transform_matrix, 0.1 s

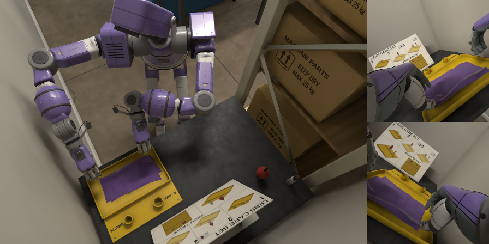R 602 -299 96, 21 11 -97, 87 44 24, 30, tips 15 24 125, 21 69 125, 4 69 125, -12 70 122. L 509 -115 94, 28 -7 -96, -92 -31 -24, 31, tips 15 -24 124, 21 -70 126, 4 -70 125, -13 -70 122. Base. Camera 900 60 1110, -45 2 -90, 6 100 -1
right matrix: -0.451 0.867 0.211 0.602 0.892 0.437 0.114 -0.299 0.006 0.240 -0.971 0.096; gripper: 0.030; thumb: 0.015 0.024 0.125; index: 0.021 0.069 0.125; middle: 0.004 0.069 0.125; ring: -0.012 0.070 0.122
left matrix: 0.284 -0.918 0.278 0.509 -0.947 -0.314 -0.070 -0.115 0.152 -0.243 -0.958 0.094; gripper: 0.031; thumb: 0.015 -0.024 0.124; index: 0.021 -0.070 0.126; middle: 0.004 -0.070 0.125; ring: -0.013 -0.070 0.122
base: 0.000 0.000 0.000

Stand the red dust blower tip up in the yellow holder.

right matrix: -0.443 0.871 0.212 0.602 0.896 0.429 0.112 -0.299 0.006 0.240 -0.971 0.097; middle: 0.004 0.068 0.125; ring: -0.012 0.069 0.122
left matrix: 0.276 -0.920 0.277 0.510 -0.949 -0.306 -0.073 -0.115 0.152 -0.243 -0.958 0.098; gripper: 0.037; thumb: 0.015 -0.018 0.124; index: 0.021 -0.076 0.126; middle: 0.004 -0.076 0.125; ring: -0.013 -0.076 0.122
